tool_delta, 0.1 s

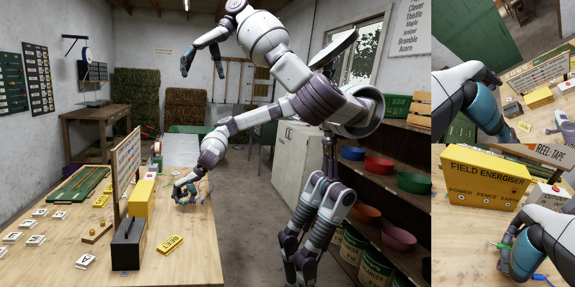R -119 604 1045, 4 97 -22, -95 11 30, 0, tips 24 45 132, 28 69 135, 9 56 78. L -47 -12 950, 0 100 0, 97 0 23, 119, tips 21 14 152, 30 -130 154, 6 -130 154. Base. Camera 643, 2 26 96, 100 -6 0

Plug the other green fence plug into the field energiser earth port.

R499501499498502519500t505525485i505477484m500500500 L500500500
